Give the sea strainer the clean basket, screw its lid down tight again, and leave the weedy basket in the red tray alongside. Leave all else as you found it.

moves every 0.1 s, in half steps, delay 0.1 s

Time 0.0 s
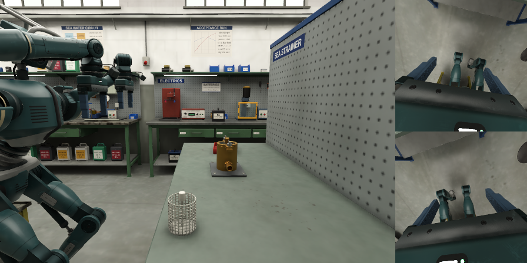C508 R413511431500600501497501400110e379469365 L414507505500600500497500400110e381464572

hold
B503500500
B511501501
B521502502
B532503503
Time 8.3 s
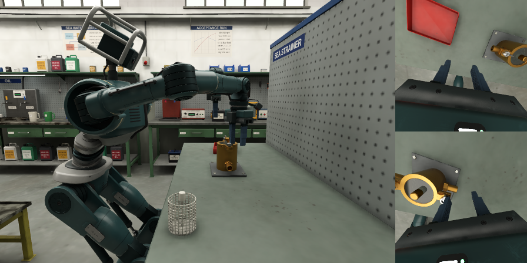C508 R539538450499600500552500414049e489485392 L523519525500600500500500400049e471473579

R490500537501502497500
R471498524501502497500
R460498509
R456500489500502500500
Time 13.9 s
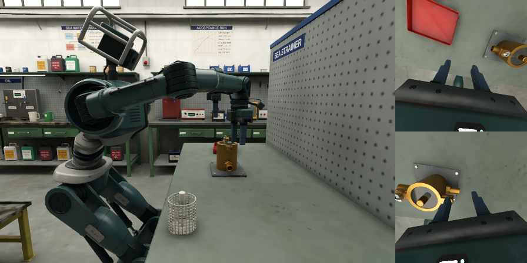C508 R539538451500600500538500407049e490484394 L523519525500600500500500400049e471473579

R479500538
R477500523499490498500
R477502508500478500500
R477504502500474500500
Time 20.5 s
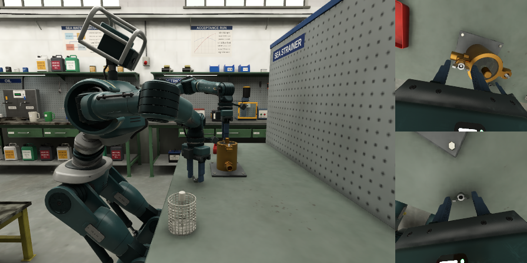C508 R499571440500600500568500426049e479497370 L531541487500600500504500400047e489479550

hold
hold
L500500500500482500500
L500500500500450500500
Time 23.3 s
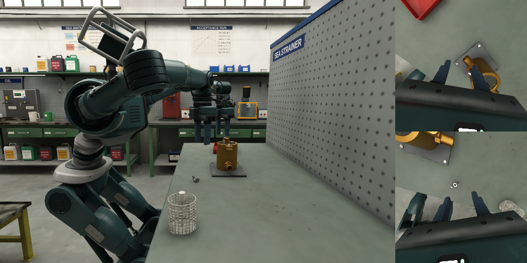C508 R506533435500600500550500413049e473482367 L528539498500600500558499419049e485474558

R557468455500508500500 L462500469
R559478454 L476500460500502500500
R555484456 L502500460
R546488466 L524500470500502500500
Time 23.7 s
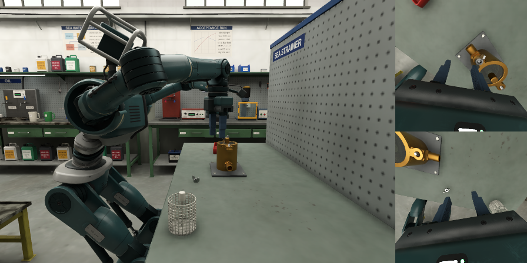C508 R518526425500600501546501411049e472481367 L522539492500600500558500418049e485473557

R535492476 L536500486
R520496485 L541500508500502500500
R507498495 L542500525
L531500535
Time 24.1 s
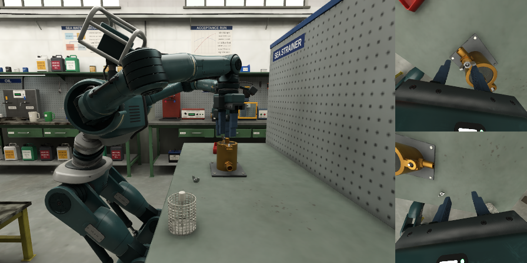C508 R525524421500600500546500411049e473482367 L530539490500600500556500417049e487475552

L507500541500502500500
L484500533e486490532
L469500523
L460500503
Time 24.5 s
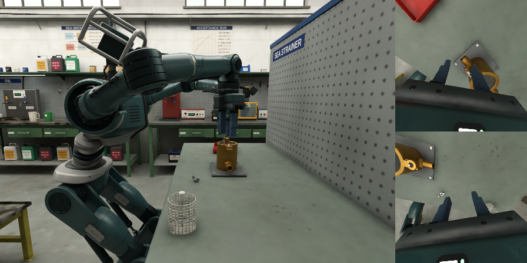C508 R525524421500600500546500411049e473482367 L530539497500600500555500417049e486475556

L455500483500502500500
L466500467
L487498460
L509498465
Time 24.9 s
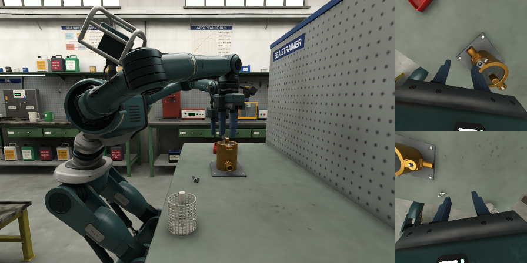C508 R525524421500600500546500411049e473482367 L523539493500600500555500416049e484473558

L524500474500502500500
L536500488
L544500511500502500500
L539500529
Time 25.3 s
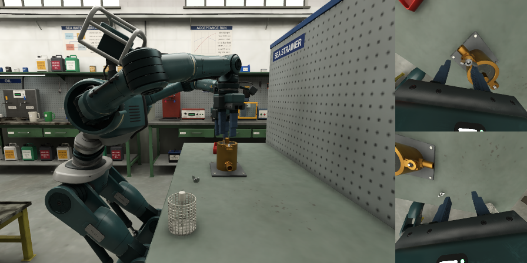C508 R525524421500600500546500411049e473482367 L528538489500600501554501416049e487474552

L526500539500502500500
L502500539
L481500532e484490533
L478500525500500500500e484488529
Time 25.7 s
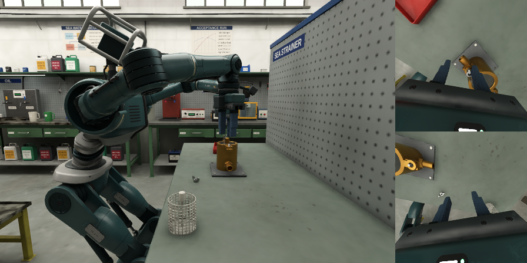C508 R525524421500600500546500411049e473482367 L532538496500600500553500415049e487476555

hold
L496500502
hold
hold
L477500488
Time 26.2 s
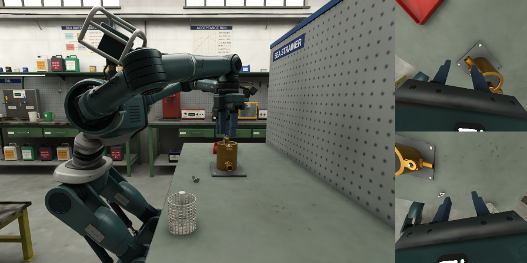C508 R525524421500600500546500411049e473482367 L529538499500600500553500415049e485475559

L460500478500502500500
L464500468
L479500463500502500500
L503500463500502500500
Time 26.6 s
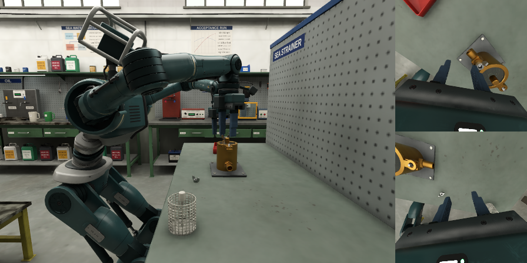C508 R525524421500600500546500411049e473482367 L523538495500600500552500415049e484473558

L520500467
L535500485500502500500
L545500508
L541500528
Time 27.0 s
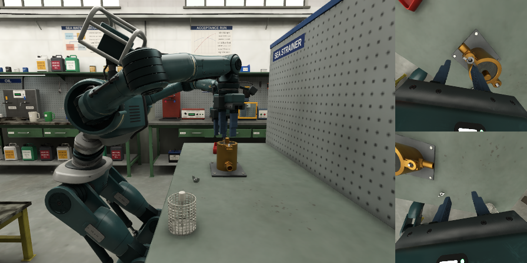C508 R525524421500600500546500411049e473482367 L527538489500600501551501414049e487474552

L531500536499502498500
L508500538
L485500535
L468500521e484486529
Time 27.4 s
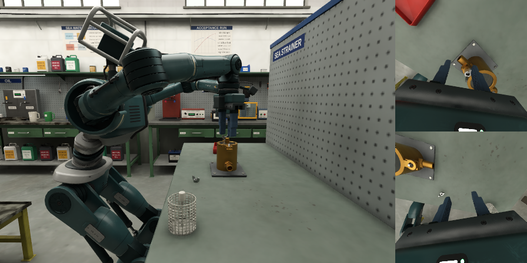C508 R525524421500600500546500411049e473482367 L533538495500600500550500413049e487476555

L458500503501502502500
L457500482
L462500469
L485498461500502500500
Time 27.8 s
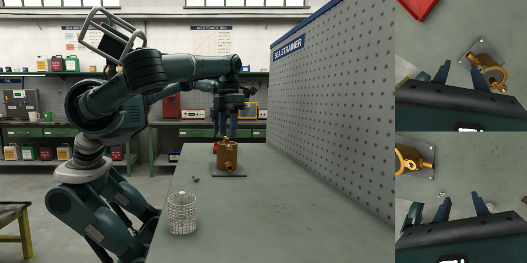C508 R525524421500600500546500411049e473482367 L525538497500600500550500413049e484474559

L510498463
L526500475
L538500492500502500500
L542500512
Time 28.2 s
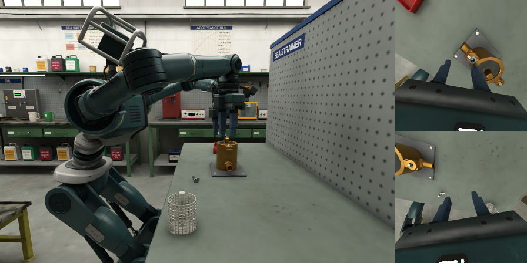C508 R525524421500600500546500411049e473482367 L526538490500600500549500413049e486474553

L540500526500502500500
L520500535
L499500538499502498500
L480500529
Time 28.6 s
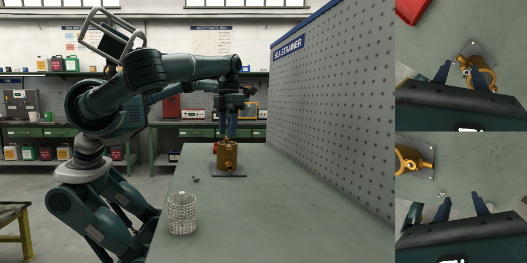C508 R525524421500600500546500411049e473482367 L533538494499600500548501412049e487476553

L467500515e485486526
L459500496
L458498479
L472500466
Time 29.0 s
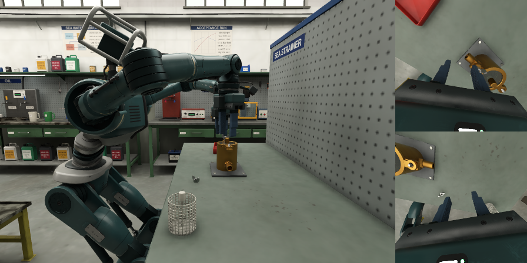C508 R525524421500600500546500411049e473482367 L527538498501600500547500412049e484474559

L494500461
L513500461
L524500465
L526502480500490500500
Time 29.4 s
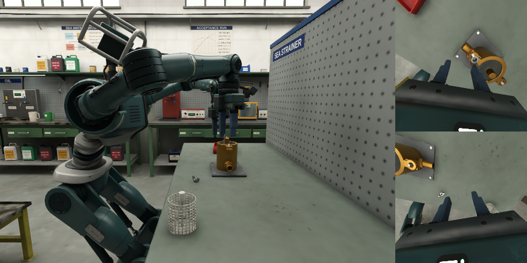C508 R525524421500600500546500411049e473482367 L524538490501600500547500412049e486474554

L525504493500478500500
L524504500500474500500
L521504502500476500500
L512504501500486500500
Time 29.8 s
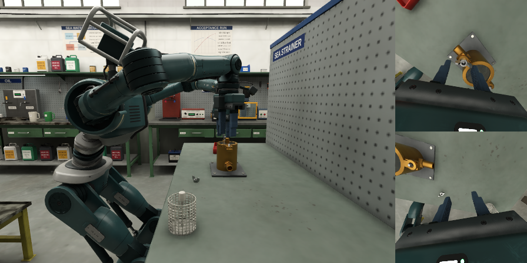C508 R525524421500600500546500411049e473482367 L530539487500600500558500419049e488475549

hold
hold
L500500500
L500500500499500498477
hold
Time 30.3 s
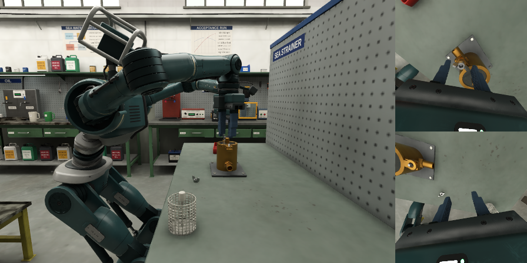C508 R525524421500600500546500411049e473482367 L531539487500600500563501423049e488476548

hold
hold
hold
L501496502
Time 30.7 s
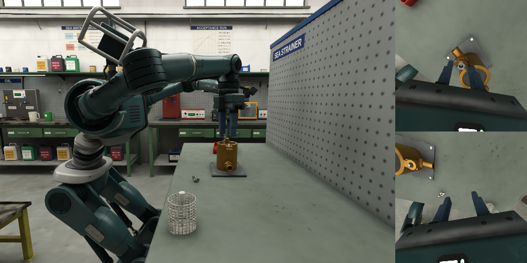C508 R525524421500600500546500411049e473482367 L531539487500600500563500423037e488476548

L501492502
L502488499
L502488499
hold
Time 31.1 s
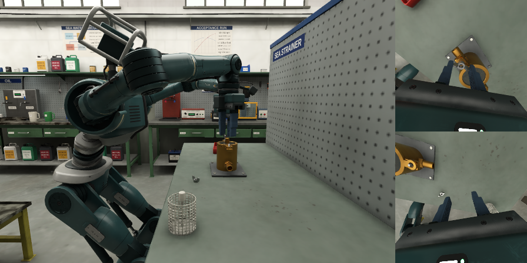C508 R525524421500600500546500411049e473482367 L532537487501600500563500423037e488475548

hold
hold
L498486501
L493472503e492480501
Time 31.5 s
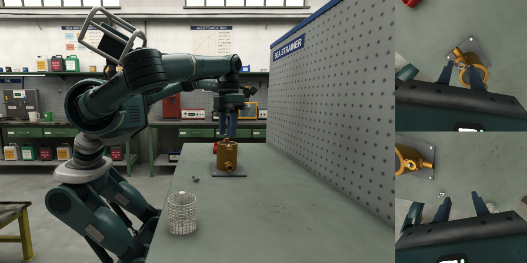C508 R525524421500600500546500411049e473482367 L532537487500600500563500423037e488475548

L472470515500496500500
L449478529500490500500
L429490542499484503500
R501500502 L414500549499478503500
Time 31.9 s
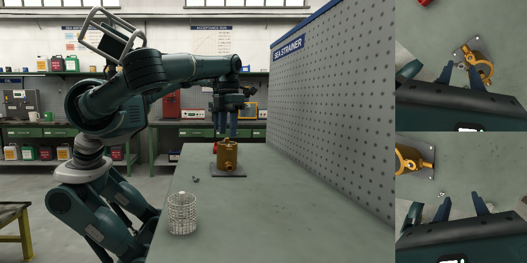C508 R525524421500600500546500411049e473482367 L524531492501600500567499426037e484470554

R503500512 L413516550501474502500e459484571
R504500524 L416532548501472502500e462492563
R506500543 L432556539498472501500e474508549
R509500560e527486541 L448578530498472501500e489520533
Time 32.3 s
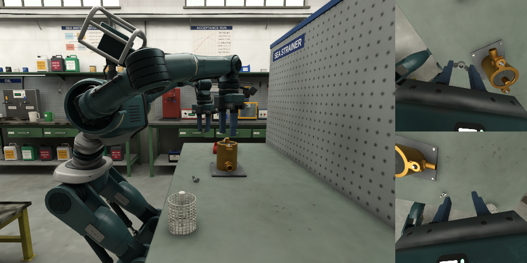C508 R525524425500600500546500411049e474481369 L505536503501600500580500441037e476467569

R512500576e532482553 L467594519501472502500e508528512
R512500587 L484600509501474502500e521534497
R513500593 L495594502500482500500e526536489
R513500593 L498582501499486498500e523534488
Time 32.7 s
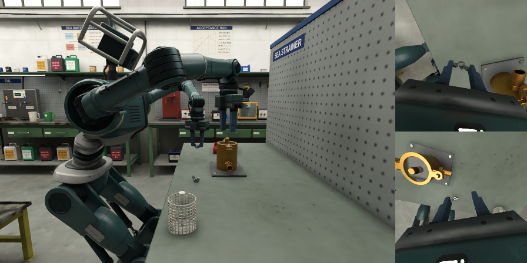C508 R528524442500600500546500411049e482478380 L499557506499600500591501458037e477473573

R513500593 L500562500e517528490
R513500593 L500544500500498500500e514520492
R513506588 L501530502
R511512578 L500520500
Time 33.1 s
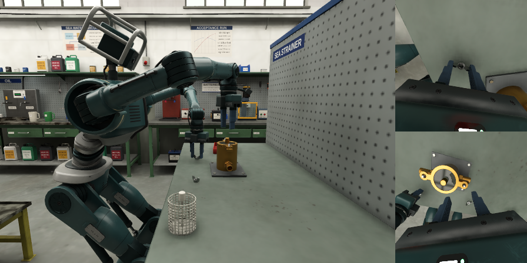C508 R530524463500600500546500411049e489477398 L499570506500600500593500463037e481479570

R507522556 L500510500
R505528531
R504524514
R502512504
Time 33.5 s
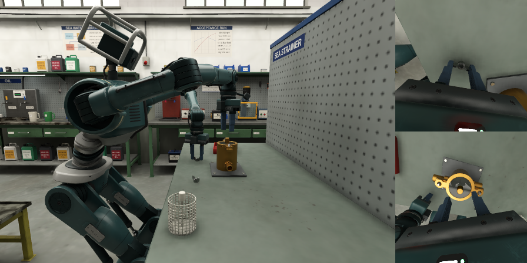C508 R532529473500600500545500411049e492479409 L499571506500600500593500463037e482480570

R500504500
hold
R500502500
hold
hold
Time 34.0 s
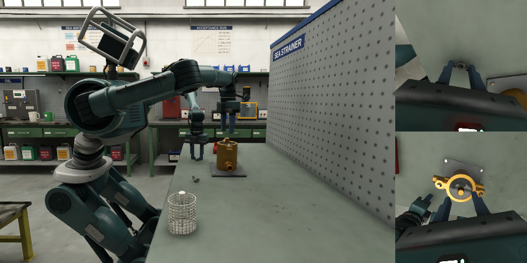C508 R532530474500600500546500411049e492480410 L499571506500600500593500463037e482480570

hold
L500500500
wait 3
R500512500 L500500500500500500512
R500526500
R500534500
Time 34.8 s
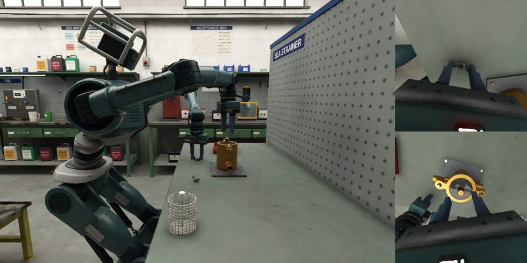C508 R532531474500600500546500411049e492480410 L499571506500600500593500463040e482480570

R500534500
R500530500
R500524500
R500514500
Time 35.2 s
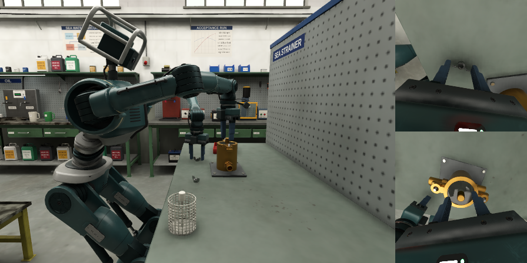C508 R532539474500600500546500411049e493484409 L499571506500600500593500463049e482480570

hold
hold
R500500500500500500460
hold
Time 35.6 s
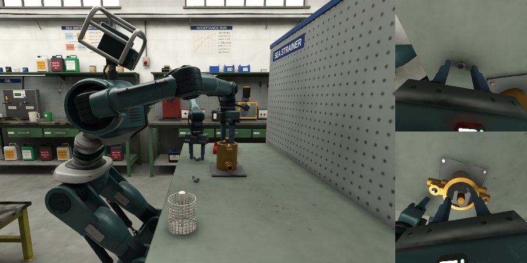C508 R532540474500600500546500411049e493485409 L499571506500600500593500463049e482480570

hold
hold
hold
hold
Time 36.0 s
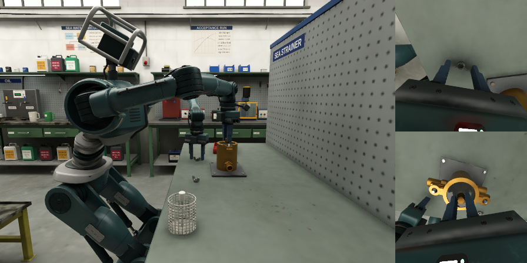C508 R532540474500600500546500411018e493485409 L499571506500600500593500463049e482480570

R500498500 L500498500
R500490500 L500488500
R500478500 L500474500
R500466500 L500450500
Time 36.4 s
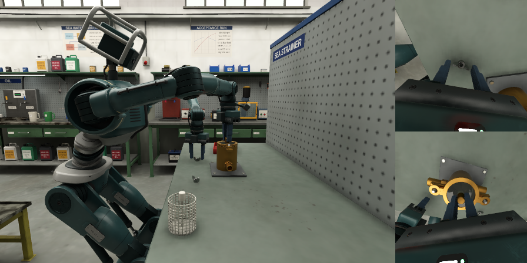C508 R532540473500600500546500411017e493485409 L499569506500600500593500462049e481480570

R499460498 L500428500
R497452479 L500412500
R496452456500502500500 L501402497e472456510
R491464430500504500500 L508396492e475456502
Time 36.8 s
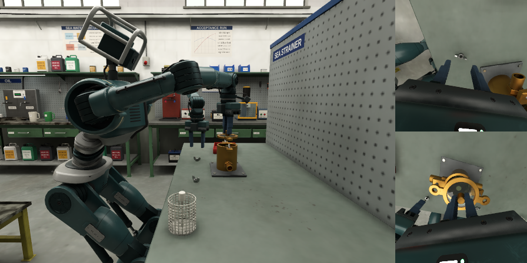C508 R532531470500600500545500411017e492481408 L499553506500600500593500462049e477473573

R489478411500504500500 L515400485e483460490
R487486403500504500500 L529412467e500466470
R487486403500504500500 L546428451e516474447
R489484406500504500500 L560454438
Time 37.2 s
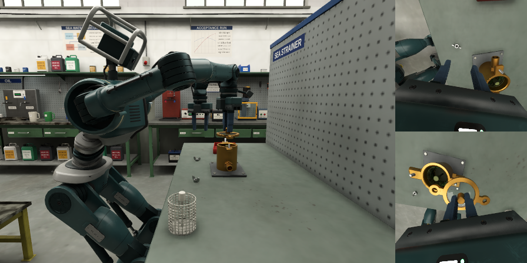C508 R529526451500600500543500410017e487479391 L504532501500600500593500462049e473465570

R488486405498504501500e460498430 L569476428
R488486405498504501500e457498434 L572492425
R487486407e458504440 L570502425
R489486417e459506446 L571508427
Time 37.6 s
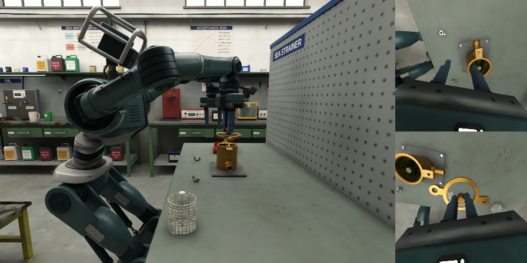C508 R527524430500600500540500408017e479479375 L519526485499600500593501462049e481464553

R492488432e467504460 L565512434
R493490450 L545524454
R494492468 L526536475
R498494486 L514530492
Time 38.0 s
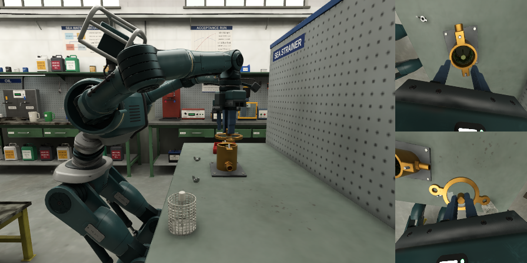C508 R525522416500600500540500408017e471480366 L530530472499600500593501462049e487470535

L504514498
L501504502
hold
hold
